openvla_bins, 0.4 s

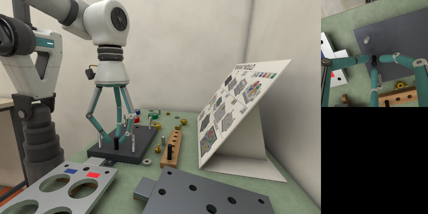R -121 85 434, -1 97 24, 85 -12 52, 25, tips 0 -19 199, 16 9 199, -16 9 199. Base. Camera 1066, 2 -97 -24

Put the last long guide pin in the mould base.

129 114 124 128 128 128 43 128 127 129 129 129 128 127 129 128 128 128 128
